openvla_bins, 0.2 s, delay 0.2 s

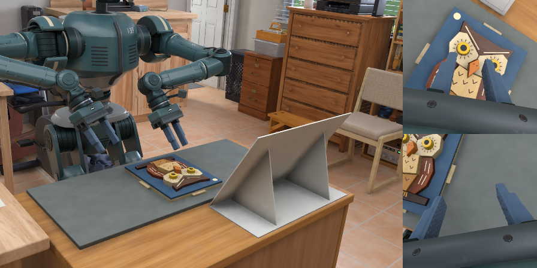R -271 28 1261, 53 84 9, -33 30 -89, 70. L -67 30 1354, 45 89 0, -51 25 -82, 36. Base. Camera 633, 7 -94 -35

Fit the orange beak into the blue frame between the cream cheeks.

128 128 128 128 128 128 162 134 110 148 126 147 135 207 128 128 128
